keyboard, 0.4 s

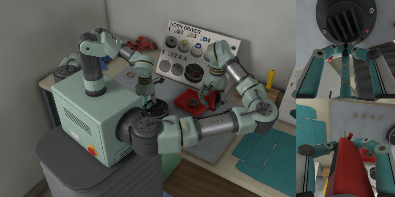R 217 933 1069, -1 100 2, -49 -2 87, 39, tips 0 -26 144, 27 11 145, -24 12 145. L -66 1089 1238, -4 100 1, 87 4 -48, 7, tips 0 11 145, 10 -6 146, -10 -6 146. Base. Camera 1986, -3 64 76, 100 5 0

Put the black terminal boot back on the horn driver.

R> x15 L> a1 f11 z24
